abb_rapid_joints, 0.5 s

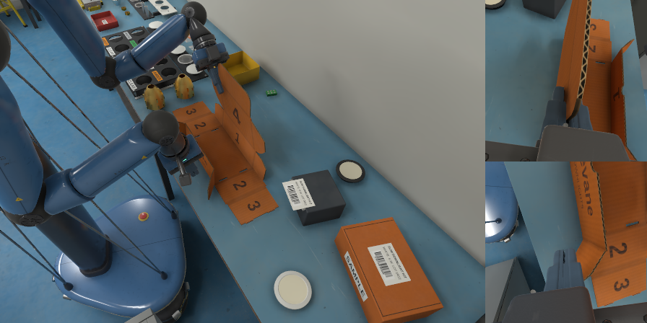R joints -8 -18 135 10 -102 -93, 346 -141 898, 21 20 -96, 94 22 26, 0. L joints 2 5 117 48 -102 -60, 481 69 989, 20 -72 -67, -97 -24 -3, 7. Torso joints 695. Base. Camera 344 -687 1578, 16 61 -77, 97 -25 0
T_ROB_R: MoveAbsJ [-7.9,-18.3,134.8,10.0,-102.4,-93.3], vmax, fine, tool0;
T_ROB_R: g_MoveTo 0.3;
T_ROB_L: MoveAbsJ [2.3,5.1,116.9,48.0,-102.1,-60.2], vmax, fine, tool0;
T_ROB_L: g_MoveTo 6.9;
Set_torso [694.8];
Set_base [0.0,0.0,0.0];

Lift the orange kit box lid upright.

T_ROB_R: MoveAbsJ [-3.3,-20.3,122.9,11.8,-92.4,-99.8], vmax, fine, tool0;
T_ROB_R: g_MoveTo 0.1;
T_ROB_L: MoveAbsJ [2.1,3.5,116.2,48.2,-101.1,-60.5], vmax, fine, tool0;
T_ROB_L: g_MoveTo 1.1;
Set_base [0.0,0.1,0.0];
